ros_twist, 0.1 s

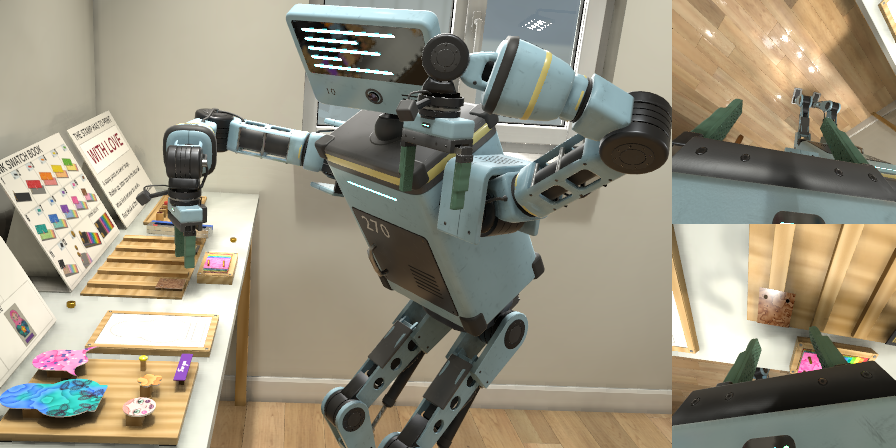R 506 -215 873, 0 1 -100, -14 -99 -1, 68. L 327 338 1135, 0 0 -100, 0 -100 0, 110. Base. Camera 1059 1113 1378, -56 -78 -28, -82 56 7

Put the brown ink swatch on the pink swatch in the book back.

right_twist: {linear: {x: 0.067, y: 0.034, z: -0.061}, angular: {x: -0.06, y: -0.02, z: -1.16}}
right_gripper: {position: 0.071}
left_twist: {linear: {x: 0.000, y: 0.000, z: 0.000}, angular: {x: 0.00, y: 0.00, z: 0.00}}
left_gripper: {position: 0.110}
cmd_vel: {linear: {x: 0.000, y: 0.000}, angular: {z: 0.00}}
